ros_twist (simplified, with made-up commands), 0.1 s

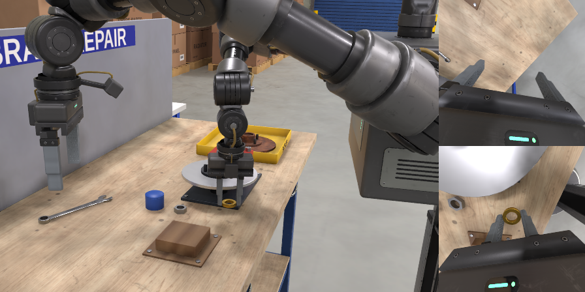R 415 -96 56, 0 0 -100, -97 -24 0, 36. L 620 313 271, 0 0 -100, -27 96 0, 110. Base. Camera 234 946 544, 19 -93 -31, -98 -21 3

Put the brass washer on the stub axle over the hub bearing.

right_twist: {linear: {x: 0.048, y: -0.129, z: 0.183}, angular: {x: 0.01, y: -0.01, z: 0.63}}
right_gripper: {position: 0.000}
left_twist: {linear: {x: 0.000, y: 0.000, z: 0.000}, angular: {x: 0.00, y: 0.00, z: 0.00}}
left_gripper: {position: 0.110}
cmd_vel: {linear: {x: 0.000, y: 0.000}, angular: {z: 0.00}}
